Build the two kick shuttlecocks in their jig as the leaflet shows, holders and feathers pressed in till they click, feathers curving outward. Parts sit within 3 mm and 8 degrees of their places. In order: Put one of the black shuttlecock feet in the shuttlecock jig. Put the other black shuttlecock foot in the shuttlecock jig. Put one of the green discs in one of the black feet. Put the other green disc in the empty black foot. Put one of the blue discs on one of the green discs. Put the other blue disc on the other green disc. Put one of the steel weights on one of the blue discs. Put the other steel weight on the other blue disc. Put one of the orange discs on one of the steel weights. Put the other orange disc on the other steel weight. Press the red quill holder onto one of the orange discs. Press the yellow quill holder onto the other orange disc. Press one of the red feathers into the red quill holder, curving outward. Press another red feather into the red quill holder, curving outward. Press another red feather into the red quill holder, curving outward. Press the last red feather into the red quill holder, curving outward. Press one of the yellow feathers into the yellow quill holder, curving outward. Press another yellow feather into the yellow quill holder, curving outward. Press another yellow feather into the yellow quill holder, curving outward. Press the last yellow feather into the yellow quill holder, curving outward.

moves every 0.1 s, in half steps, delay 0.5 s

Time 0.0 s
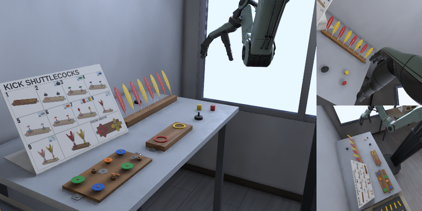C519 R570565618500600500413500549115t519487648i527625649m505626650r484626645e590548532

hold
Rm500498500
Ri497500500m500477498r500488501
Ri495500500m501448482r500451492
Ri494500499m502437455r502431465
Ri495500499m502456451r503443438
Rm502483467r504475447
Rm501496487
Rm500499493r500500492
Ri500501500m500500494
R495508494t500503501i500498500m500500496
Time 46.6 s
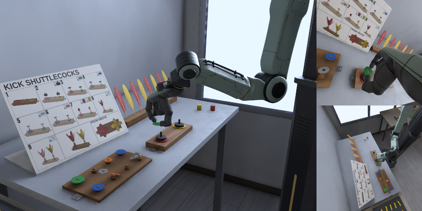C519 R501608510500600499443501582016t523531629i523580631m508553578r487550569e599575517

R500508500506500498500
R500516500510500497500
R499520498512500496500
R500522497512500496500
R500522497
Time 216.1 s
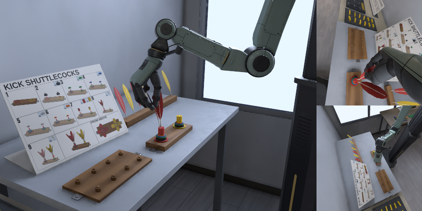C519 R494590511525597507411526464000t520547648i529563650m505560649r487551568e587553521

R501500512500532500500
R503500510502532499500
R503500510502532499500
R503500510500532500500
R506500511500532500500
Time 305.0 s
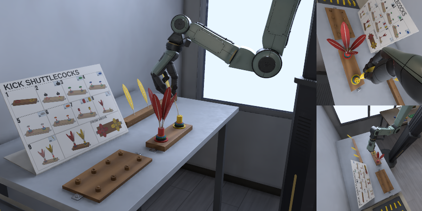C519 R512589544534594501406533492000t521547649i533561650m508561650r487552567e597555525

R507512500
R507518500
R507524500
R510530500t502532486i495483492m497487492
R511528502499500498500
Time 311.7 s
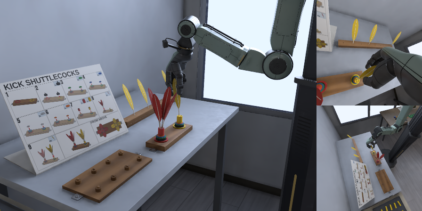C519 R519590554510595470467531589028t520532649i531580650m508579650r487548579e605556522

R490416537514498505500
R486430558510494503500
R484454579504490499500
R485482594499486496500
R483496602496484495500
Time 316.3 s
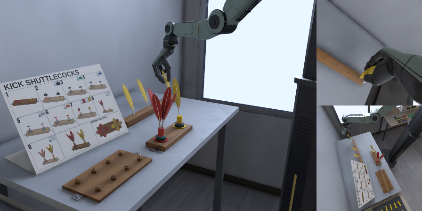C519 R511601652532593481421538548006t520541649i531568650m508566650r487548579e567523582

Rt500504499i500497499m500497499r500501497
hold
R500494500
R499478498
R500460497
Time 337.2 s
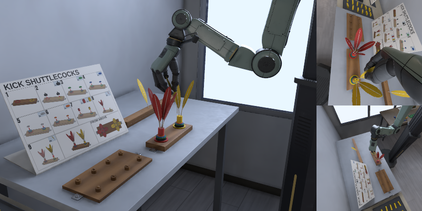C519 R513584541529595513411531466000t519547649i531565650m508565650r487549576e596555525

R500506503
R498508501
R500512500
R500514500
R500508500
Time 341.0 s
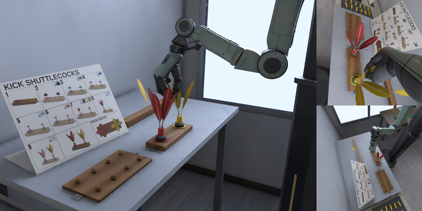C519 R514591542526596510410528467000t519549648i530563650m506563649r487551568e601555524

hold
hold
R498502504500508500500
R498504507500518500500
R499502508499526498500
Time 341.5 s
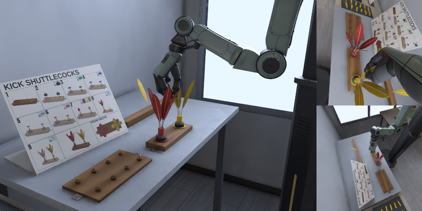C519 R514590542527596509410529467000t519549648i530563650m506563649r487551568e600555524

R498500511500532500500
R497500512501534502500
R498500511500534500500
R498500511500536500500
R500500513501536502500
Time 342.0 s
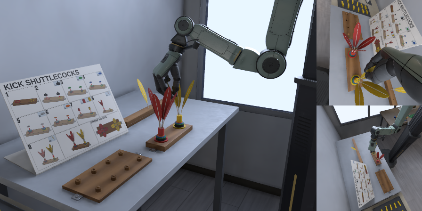C519 R514590542528596507407529475000t519549648i530563650m506563649r487551568e601555524

R501500512503534500500
R504500512502534499500
R504500512500534500500
R504500512500536500500
R506500511502536499500
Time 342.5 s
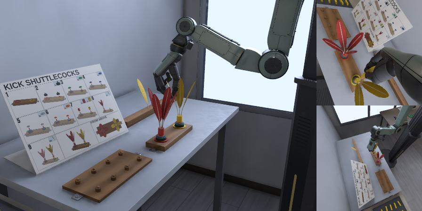C519 R513590545528596496404529508000t519549648i530563650m506563649r487551568e603555523

R506500511502534499500
R506500508500534500500
R506500508500534500500
R507500510502534499500
R509500508502534499500
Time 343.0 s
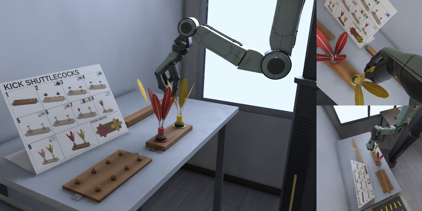C519 R514590548526596488411529536000t519549648i530563650m506563649r487551568e604555522

R509500508502534499500
R509500508502534499500
R509500506500534500500
R509500506500534500500
R509500506502528499500
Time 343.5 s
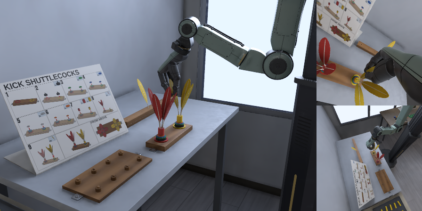C519 R516590550521596481429529564000t519549648i530563650m506563649r487551568e605556522

R507500502502520499500
R504502502499510498500
R500504500499504498500
R500502500
hold
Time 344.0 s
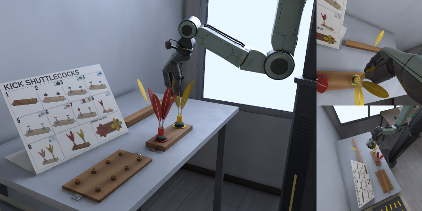C519 R518590552513596475454528584000t519549648i530563650m506563649r487551568e606556521

hold
hold
Rt504523490i498488495m501488494
Rt501509497i499495498m501496498
Rt499500500i500501500m499500500
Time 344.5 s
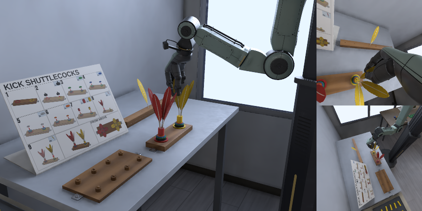C519 R518590553511596474463529588000t519549648i530563650m506563649r487551568e606556522

Rt499500500m499501500
Rt500500499i500501500
Rt500500499i500501500m500501500
Rt500498500i500502500m499502500
Rt500494500i500508500m499507500r500499503
Rt501489501i500510500m501510500r500499506
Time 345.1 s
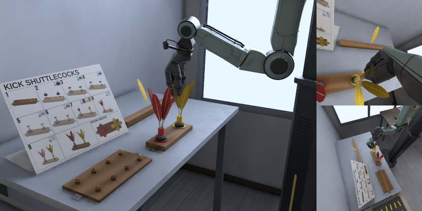C519 R519590553511596474463529588000t518547648i530565650m506564650r487551568e606556522

Rt501488500i501511500m502512500r500497508
Rt501493500r500499506
Rt500497500m501504500r500499505
hold
Rr500500502
hold
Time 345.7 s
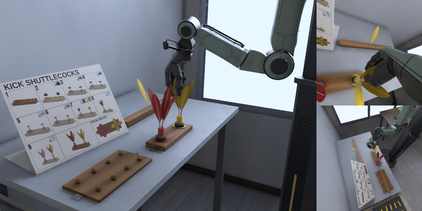C519 R519590553512596474463529588017t519538648i530574650m506574650r487550573e606556522

Rr500500501
R500498500
R498484504504500502500
R497466510505500504500
R496442515508500504500
R493422520514500505500
R489410523518500507500
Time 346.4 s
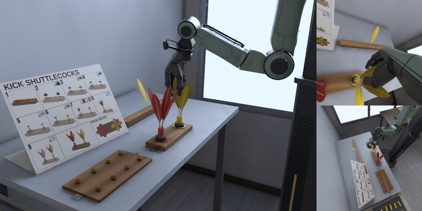C519 R519590553512596474463529588027t519533648i531579650m508580650r487548580e606556522

R487408527516498505500
R477418542511490502500
R462438560504482499500
R451466571496476495500
R444492579491470492500
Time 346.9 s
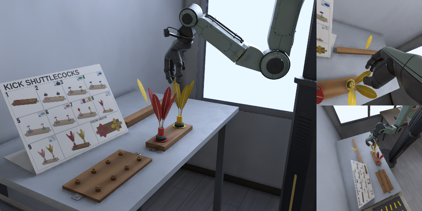C519 R517576557507598483462519590027t519533648i531579650m508580650r487548580e602555522

R438508581490468490500
R434516579490470490500
R432526573490472493500
R431538568491474494500
R432544560494478495500
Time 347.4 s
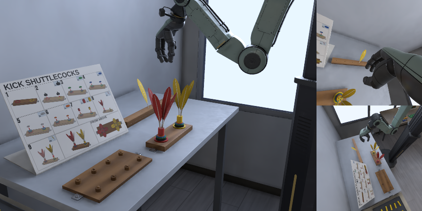C519 R508559572510599488448515584027t519533648i531579650m508580650r487548580e586552529

R435544553495482496500
R441542548496482498500
R448540544496482498500
R450540540496484498500
R463550530496488498500
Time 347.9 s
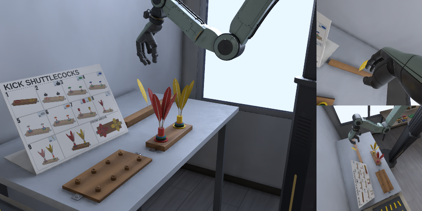C519 R490566592524596482430529565027t519533648i531579650m508580650r487548580e567543546

R481562519497490500500
R503566500498494501500
R520562487
R530564480
R530560480
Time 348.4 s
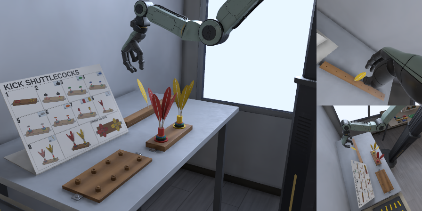C519 R475577605532593481422537550027t519533648i531579650m508580650r487548580e554531557

R525550484
R517538490
R508522494
hold
R502500499
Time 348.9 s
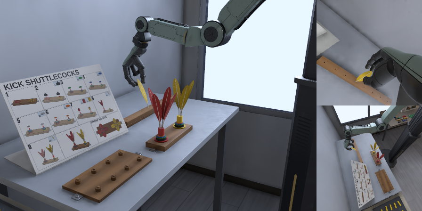C519 R478594604533592481420538546027t519533648i531579650m508580650r487548580e556533557

hold
hold
R501498502501502502500
R502496503
hold
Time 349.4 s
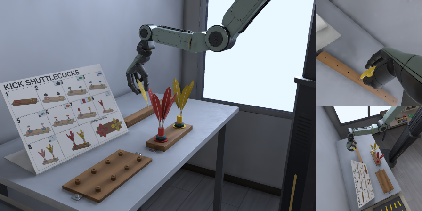C519 R481601602532593481420538547027t519533648i531579650m508580650r487548580e560537554

hold
hold
Rt500503500i500497500m501497500
Rt500505500i500495500m501496500
Ri500495500m500496500
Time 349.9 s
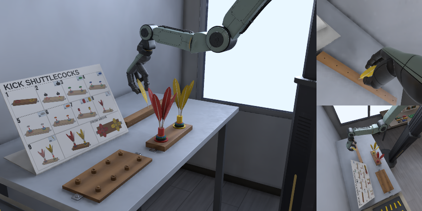C519 R482601602532593481420537548027t519533648i531579650m508580650r487548580e561537554

Rt500504500i500495500m500495500
Rt500504500i500495500m500495500
Ri500494500m500495500
Rt500504500i500494500m500495500
Rt500504500i500494500m500495500
Rt500504500i500494500m500495500
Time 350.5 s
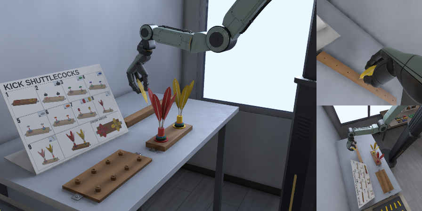C519 R482601602532593481420537548018t519538648i531574650m508575650r487548580e561537554

Rt500504500m500495500
Rt500504500m500495500
Rt500501499i499498499m500500499
Rt500502499i499497499m500500499r500500498
Rr500500497
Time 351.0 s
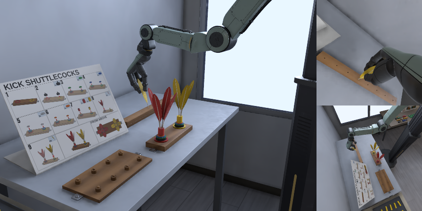C519 R482601602532593481420537548003t520543649i531565650m508567650r487548580e561537554

hold
Ri500499500r500501498
hold
hold
R498482501
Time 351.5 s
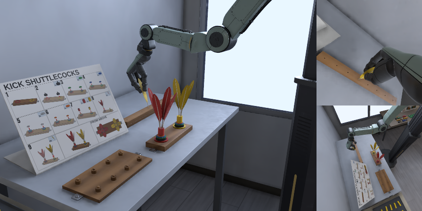C519 R482601602532593481420537548000t519545648i531562650m509565650r487548579e561537554

R498464501
R504448499
R514440492
R534440475500498500500
R549450456500492500500
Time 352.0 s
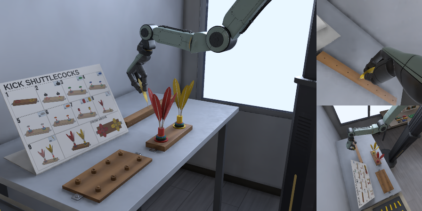C519 R482600602532593481420537548000t519545649i531562651m509565650r487549576e561537554

R546470438500480500500
R534486428499470498500
R524496422499464498500
R520500423500464500500
R520502426500464500500
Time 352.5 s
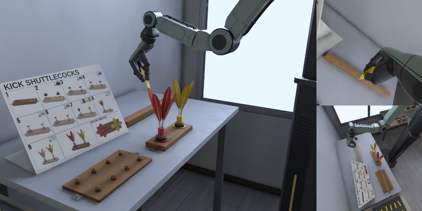C519 R488584597531594483418535546000t519545649i531562651m509565650r487549576e566541550

R521502425500464500500
R521502425500464500500
R520500426498466501500
R520500426497466500500
R521502427500466500500
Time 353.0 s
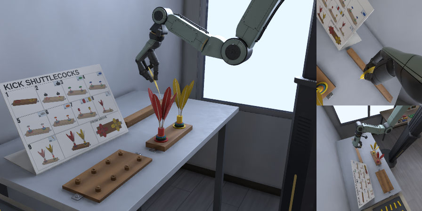C519 R495582579533594493409534522000t519545648i531562651m509565650r487549576e574547542

R524502428500466500500
R529500429498468501500
R534502438498476501500
R537504450500484500500
R535506464499490498500
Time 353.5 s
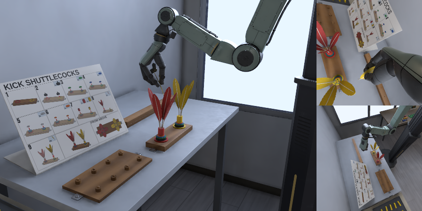C519 R501582559533594506406533490000t519545648i531562651m509565650r487549576e582551533

R529506476
R516502488
hold
R500500500
hold
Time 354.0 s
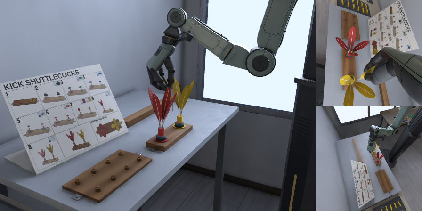C519 R509583543529595514411532469000t519545649i531562651m509565650r487549576e592554526

hold
R506506498
R511512494
R508510497
R503508500
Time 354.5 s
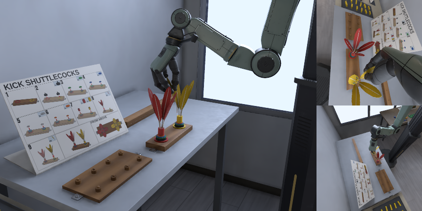C519 R512583540530595514411533468000t519545648i531562651m509565650r487549576e595555525

R498508501
R498508501
R500510500
R502514499
hold
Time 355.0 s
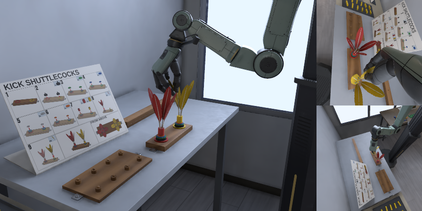C519 R514586540530595513411533468000t519545648i531562651m509565650r487549576e598555524

R500502500
hold
hold
hold
hold
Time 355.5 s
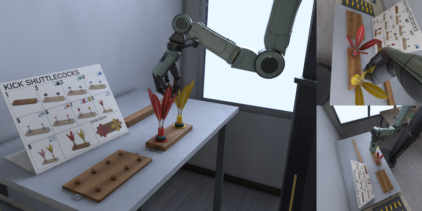C519 R514588540530594513411533468000t519545649i531562651m509565650r487549576e599555524

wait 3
R499500506498506501500t502510497i499495498m499496498r500500499
R500498510494512502500t503520493i498490496m499491496r500500498
R500498510494512502500t504529487i496486493m498486493r500500497
R499498508496510501500t504529487i496486493r500500497
R501500504497508500500t505529487i496485493r500501497
Rr500501497
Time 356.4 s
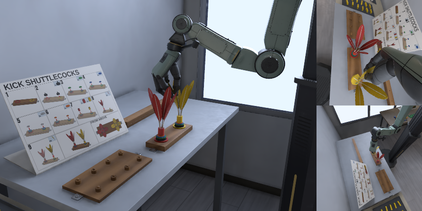C519 R514588540530595513411532469000t519545648i531562650m509565650r487549576e599555524

R500500500r500501497
Rt504529487r500501497
hold
hold
hold
